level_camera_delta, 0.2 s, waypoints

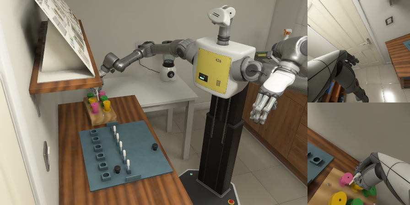R -358 833 1609, 1 100 -1, -96 1 -27, 1, tips 17 42 133, 27 64 136, 6 55 132, -11 45 63. L 385 474 786, 0 100 0, 73 0 68, 104, tips 9 10 133, 25 -112 135, 7 -113 135, -11 -113 131. Base. Camera 1901, 1 49 87, 100 -2 0

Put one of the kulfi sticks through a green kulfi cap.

R470493546501510501499t500504499i497490497m500501501r500501498 L500500500 B500500500
